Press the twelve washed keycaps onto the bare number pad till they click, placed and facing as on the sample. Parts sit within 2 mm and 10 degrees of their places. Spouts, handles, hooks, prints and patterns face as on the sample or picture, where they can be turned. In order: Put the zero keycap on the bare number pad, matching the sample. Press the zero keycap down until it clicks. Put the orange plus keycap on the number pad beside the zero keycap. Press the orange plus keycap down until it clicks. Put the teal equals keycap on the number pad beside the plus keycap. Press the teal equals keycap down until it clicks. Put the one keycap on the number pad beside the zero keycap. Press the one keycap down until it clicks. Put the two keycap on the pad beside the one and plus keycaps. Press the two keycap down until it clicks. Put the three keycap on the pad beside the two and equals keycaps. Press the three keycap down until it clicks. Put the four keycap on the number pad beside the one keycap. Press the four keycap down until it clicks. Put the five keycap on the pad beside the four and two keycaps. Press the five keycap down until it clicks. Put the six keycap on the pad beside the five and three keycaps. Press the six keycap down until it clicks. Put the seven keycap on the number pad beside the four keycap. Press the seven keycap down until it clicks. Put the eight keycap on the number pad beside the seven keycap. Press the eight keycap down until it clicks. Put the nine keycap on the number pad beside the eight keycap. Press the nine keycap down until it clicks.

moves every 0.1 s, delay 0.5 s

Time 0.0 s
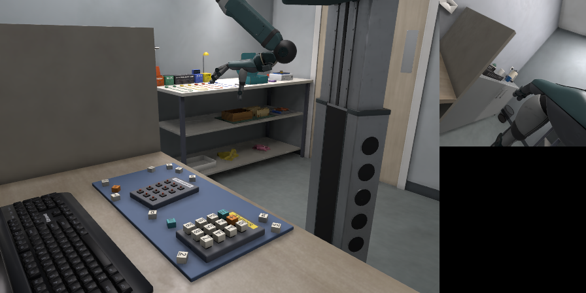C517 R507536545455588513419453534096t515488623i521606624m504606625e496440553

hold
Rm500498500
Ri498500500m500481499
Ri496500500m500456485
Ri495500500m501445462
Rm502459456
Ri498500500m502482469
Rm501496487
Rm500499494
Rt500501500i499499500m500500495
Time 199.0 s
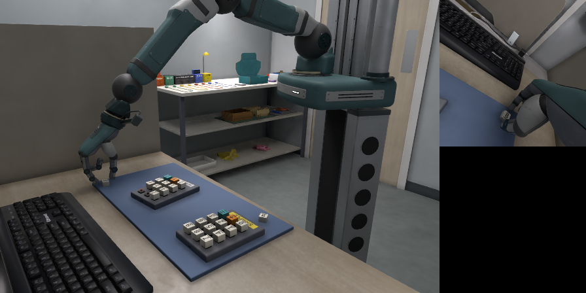C517 R425581448513599506411514457014t515527624i515567626m506544575e502467490

R501500500t500506500i501493500
R501501501500499501500
Rt500506500i501492500
R500500500500501500500t500505500i500493500
Rt500503499i500495498m500500499
R500499500t501506498i501493497m500500497
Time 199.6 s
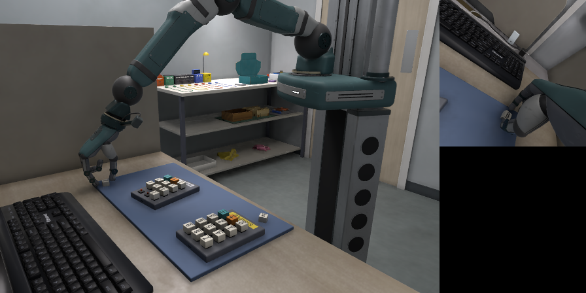C517 R425581448513599506411514457013t515527624i515566626m506544575e502467490

R500497500500500500500i501494497
R500494500i501495498m500500497
R501491500t501505498m500500497
R501488500
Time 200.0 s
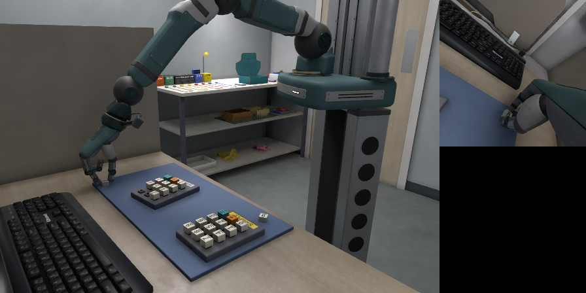C517 R425581448512599506411514457006t515531625i515559627m506544574e502467490

R504482497500499500500m500500497
R511479492501497499500
R522485484502493499500t500506499m500500497
R533493475503490498500
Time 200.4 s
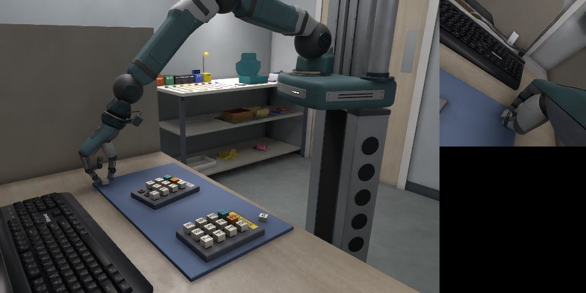C517 R426579448512599506411514457005t515531624i516559625m506544571e503465490

R544498467504487498500
R552500461504484497500
R550501464504485498500
R541502469503488498500
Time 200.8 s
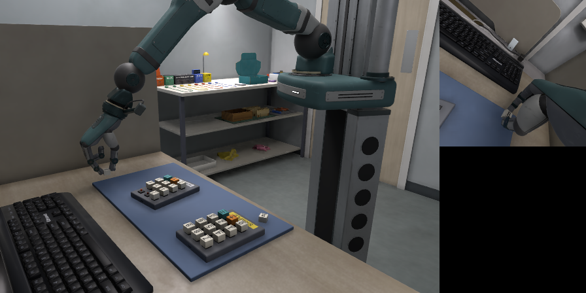C517 R429572446513599507412514454006t515531624i516559625m506544568e505460490

R528504479502492498500
R517506486502495499500
R508504493
R503501497500499500500
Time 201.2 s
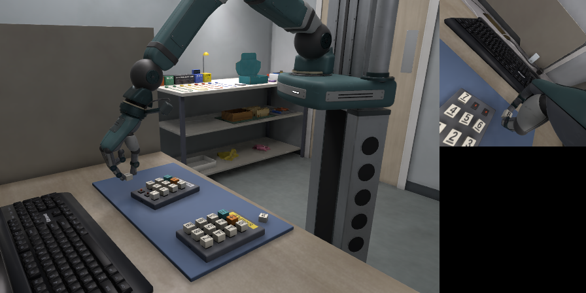C517 R448572432513598515424520438006t515531624i516559625m506544566e512455483

hold
hold
hold
hold
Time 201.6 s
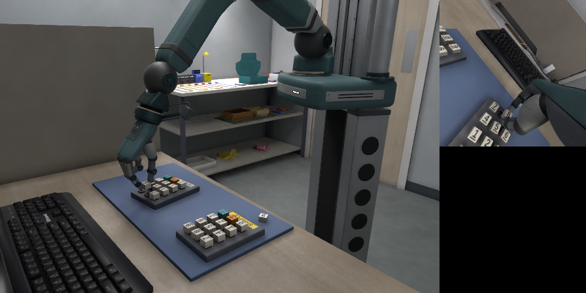C517 R458574425513597520431523431006t515531624i516559625m506544566e517454478

hold
R500502501500501499500
R500505501501501498500
R500506500
R500506500
R500505500
R500505501
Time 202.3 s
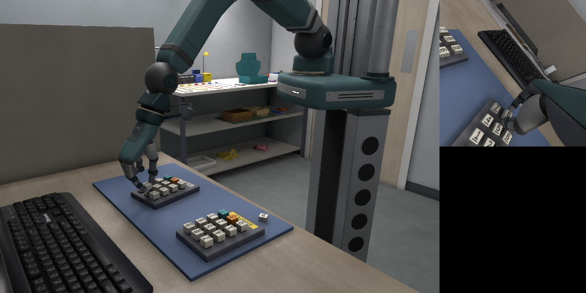C517 R458574424513597520432523431006t515531624i516559625m506544566e517454477

hold
hold
hold
Rt500502499i500497499
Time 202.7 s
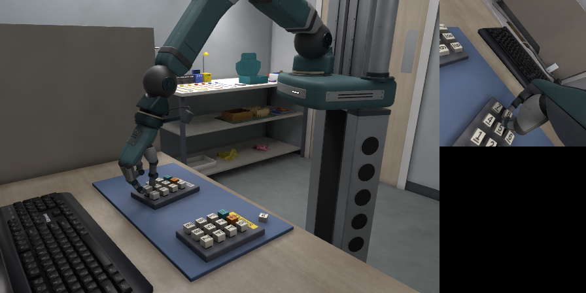C517 R458576424514597521431525432006t515531624i516559625m506544566e517456476

Rt500499500i500499500
Rt500498500i500502500
Rt500496500i500503500
hold
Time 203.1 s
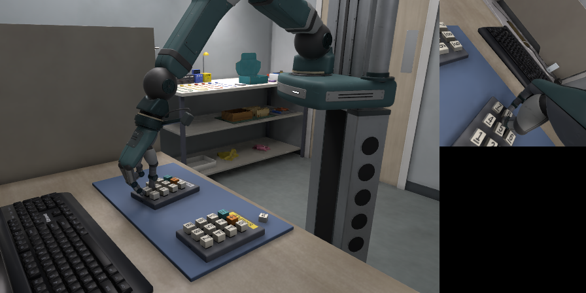C517 R458577424514597521431525432005t515532624i516560625m506544566e516457476

hold
Rt500496501i500501500
Rt500495501
R500500500t500494502
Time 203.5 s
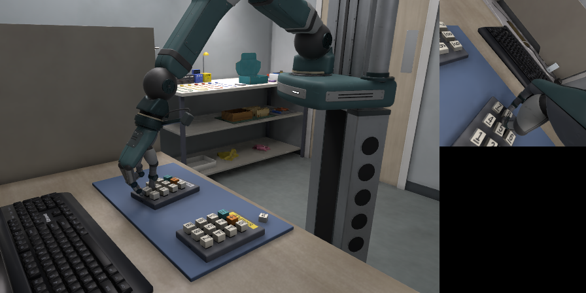C517 R458577424514597520431525432006t515532624i516562626m506544566e516457476

R500497500
R501494501t500493502
R501491501
R500492500t499496501i499502500m500500501
Rt500502500m500499503
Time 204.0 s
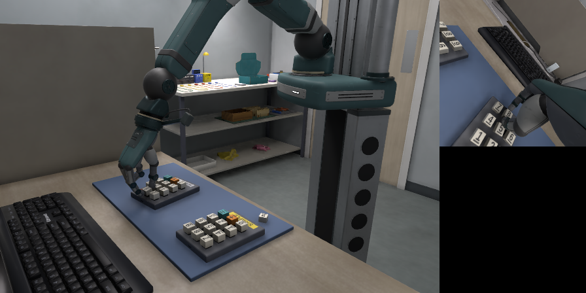C517 R458577424514597521431525432007t515531623i516563626m506544566e516457476

R500499500t500504499m500499505
Rm500500505
Rm500500505
R498500499498501502500m500500502
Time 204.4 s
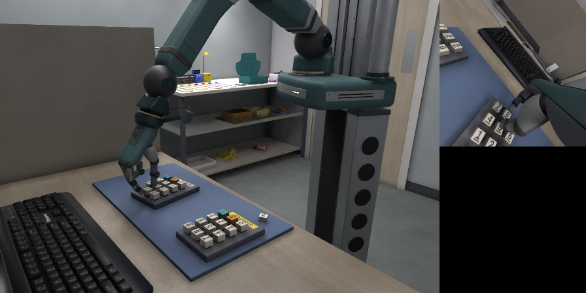C517 R458574425514597521431525432014t515525625i516563626m506544566e517455477

R495500497494501507500m500500502
R494499495491500510500
R493500495491500511500
R494503496493500509500
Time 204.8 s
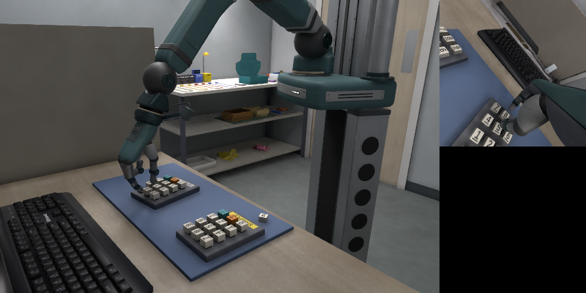C517 R458574425514597521431525432011t515529624i515566626m507543572e517454477

R497507498496500505500
R499510500
R500514501
R500516501
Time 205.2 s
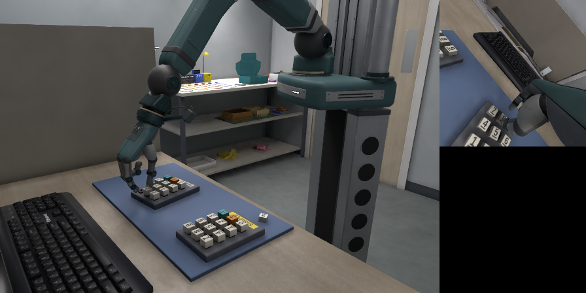C517 R456574423504599512429511430010t515529624i515566626m507543574e518453478

R501518501
R501515501
R501509501t500501501
R500503501
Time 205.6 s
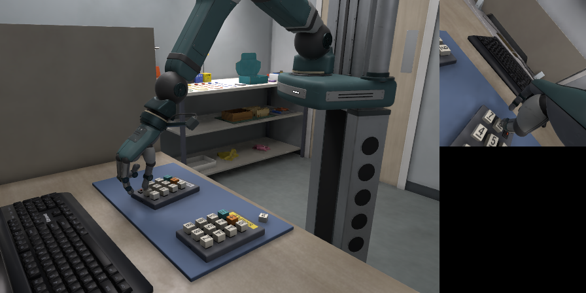C517 R454575422498600506429503430011t515528624i515566626m507543574e517454477

R501496501
R501494501
R500494500
hold
